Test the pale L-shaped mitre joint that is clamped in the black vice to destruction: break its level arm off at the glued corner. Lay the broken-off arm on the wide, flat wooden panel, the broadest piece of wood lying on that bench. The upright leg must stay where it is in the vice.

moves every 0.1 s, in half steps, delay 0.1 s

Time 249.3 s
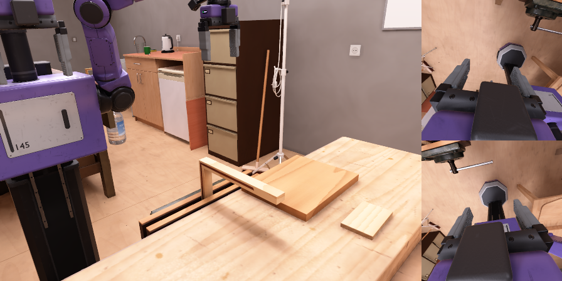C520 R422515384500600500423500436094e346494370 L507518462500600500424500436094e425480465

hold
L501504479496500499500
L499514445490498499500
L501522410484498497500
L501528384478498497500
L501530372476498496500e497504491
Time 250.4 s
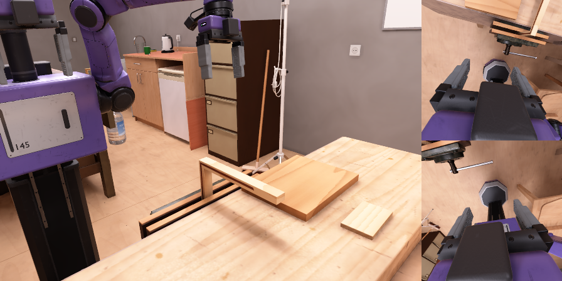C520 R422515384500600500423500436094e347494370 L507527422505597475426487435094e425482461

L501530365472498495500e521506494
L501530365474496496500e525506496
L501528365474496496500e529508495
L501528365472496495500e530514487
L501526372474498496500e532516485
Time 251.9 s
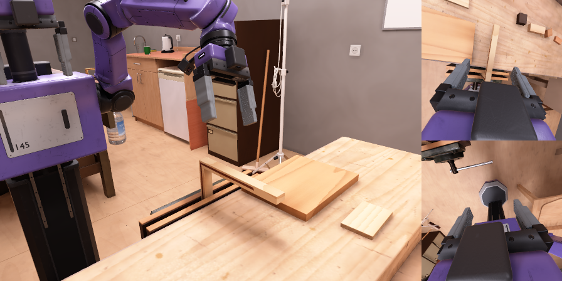C520 R422515384500600500423500436094e347494370 L510539375511583445428468439080e437488455

L563552418461488504486
L565556414458486505500e565550475
L559558412458486505490
L544558418465488503500
L530558428472490501494
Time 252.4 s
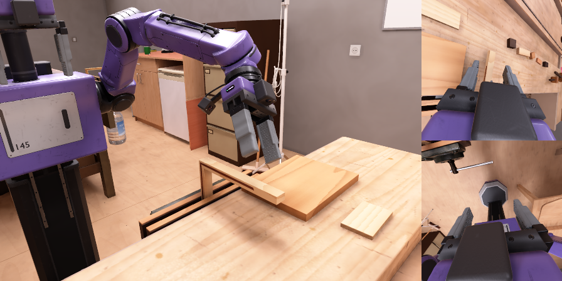C520 R422515384500600500423500436094e347494370 L521550358513565425434449444056e450499450

L517552442
L508542456
L503526473
hold
hold
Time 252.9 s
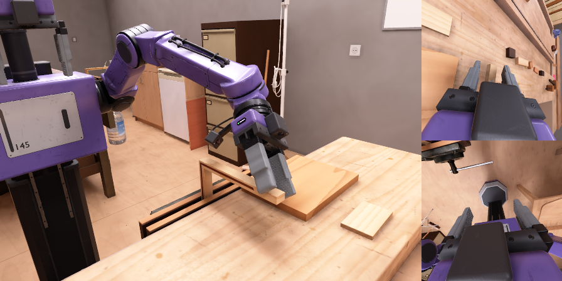C520 R422515384500600500423500436094e346494370 L524558349515560421436446446050e455506447

L498500499500500500460
L500500500500500500460
L500500500500500500460
L500500500500500500490
L500500500500500500490
L500500500500500500490
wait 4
L500490500498500499500
L499480497497500497500
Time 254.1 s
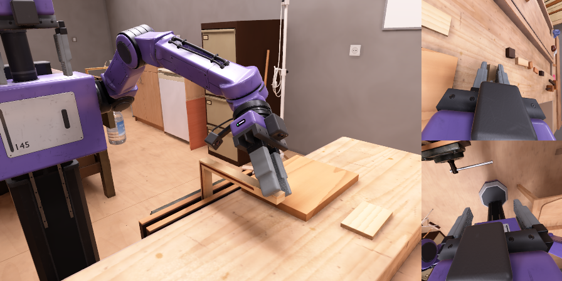C520 R422515384500600500423500436094e347494370 L524558349515560421436445446023e455506447

L499470497495500496500
L497462497493500496500
L497454497
L499446497
L497468503
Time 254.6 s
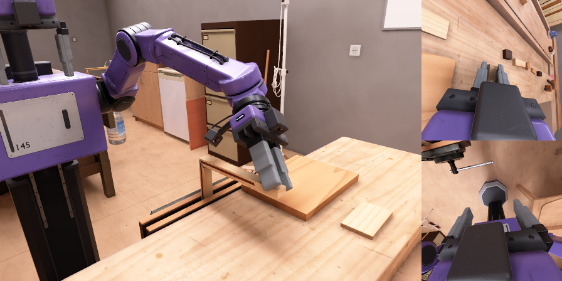C520 R422515384500600500423500436094e347494370 L523553348516557419435445448023e454504448

L500472500
hold
L500490500
hold
hold
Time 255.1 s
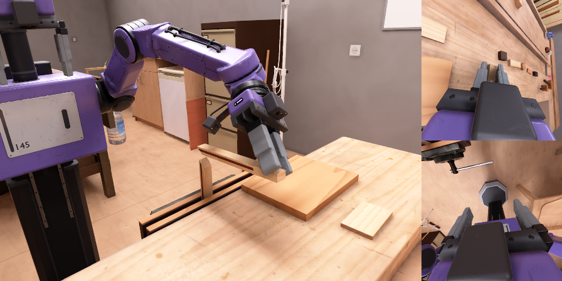C520 R422515384500600500423500436094e347494370 L523549348517557419434445448023e453503449

hold
hold
L519496519503490497500
L538492538508480494500e478488497
L552490553512468489500e463486490
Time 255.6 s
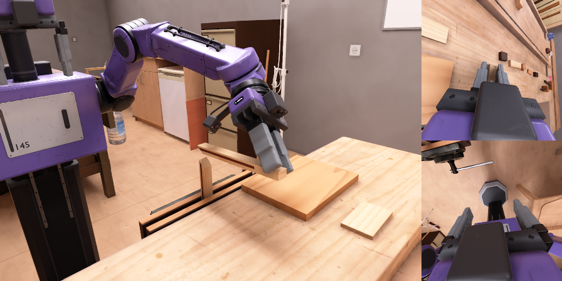C520 R422515384500600500423500436094e347494370 L526548351521558421436447444023e452502449

L556492559515460488500
L558498560516456489500
L557502561518454489500
L557506561520454490500e467510474
L557508563520452490500e476514477
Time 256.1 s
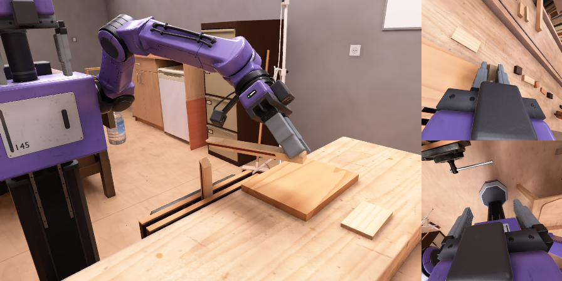C520 R422515384500600500423500436094e347494371 L537548363546563438452459422023e444501445

L556512565520452492500e484518478
L554512565520452492500e491526476
L552514564521454494500e499532477
L552516564521454494500e510536478
L552518564522454497500
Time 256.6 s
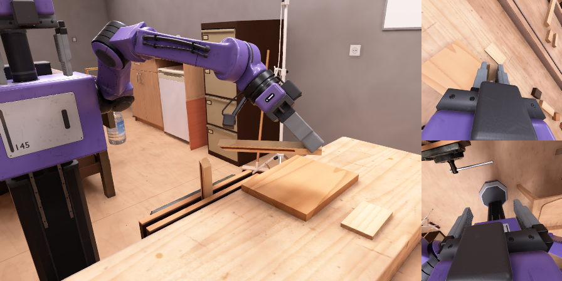C520 R422515384500600500423500436094e347494371 L549550376565568466479473406023e443506440

L551522563522454499500
L547528562522454499500
L543534561521454501500
L537544554521454501500
L530552548520456503500
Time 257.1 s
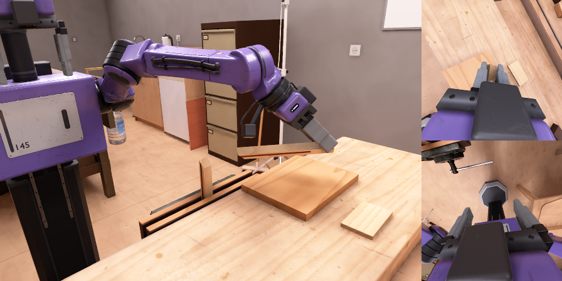C520 R422515384500600500423500436094e347494370 L558556389571571499511488401023e450518437

L525560540516466503500
L519562532510476501500
L513556519506488502500
L507544511
hold
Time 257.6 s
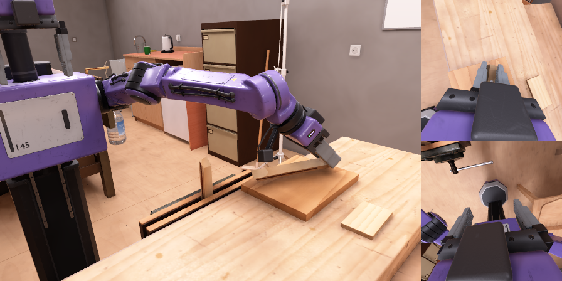C520 R422515384500600500423500436094e347494370 L562568395568571517528496404023e459529438

L501514503
hold
hold
hold
L500504500500500500517
L500500500500500500523
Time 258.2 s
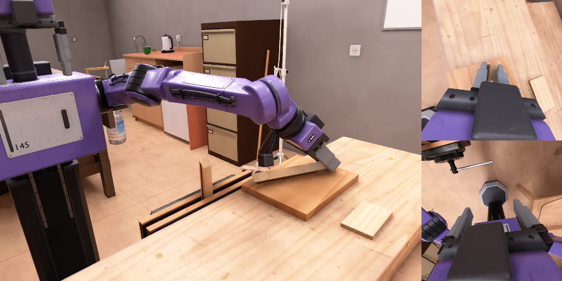C520 R422515384500600500423500436094e347494370 L562569395568571516528495404031e459530438

hold
L498490499500500500506
L491472497
L483448494500500500518
L467424491
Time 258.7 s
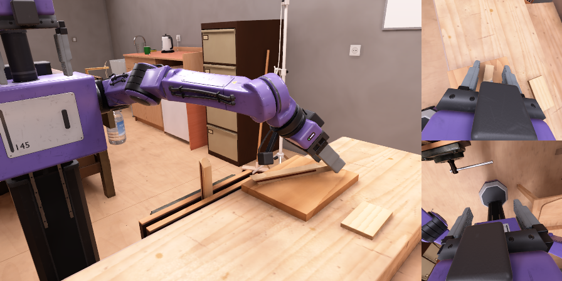C520 R422515384500600500423500436094e347494371 L561566395568571516528495404070e458528438

L453410489500500500518
L440404484
L434406482500500500506
L438416484
L446430486
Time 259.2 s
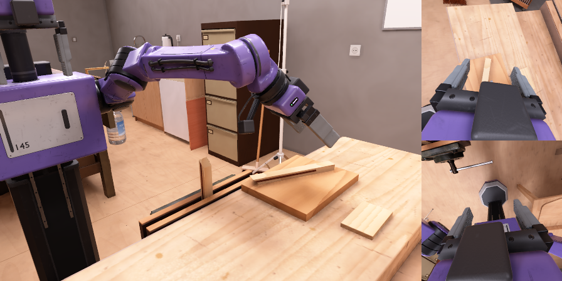C520 R422515384500600500423500436094e347494371 L550547391569571516527495404094e449517437

L465456490
L480478496
L494494498
hold
hold
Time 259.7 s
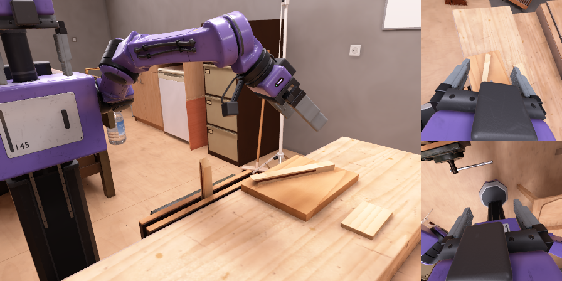C520 R422515384500600500423500436094e347494371 L545541390568571516528495404094e446514437

hold
hold
hold
hold
hold
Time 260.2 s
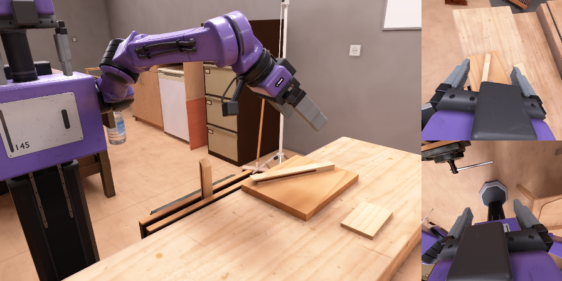C520 R422515384500600500423500436094e347494370 L545541390568571516528495404094e446514437

hold
hold
hold
hold
hold
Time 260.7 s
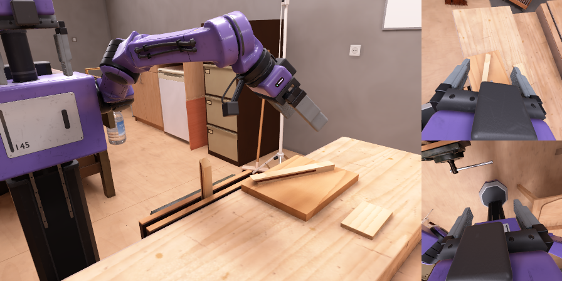C520 R422515384500600500423500436094e347494370 L545541390568571516528495404094e446514437

done
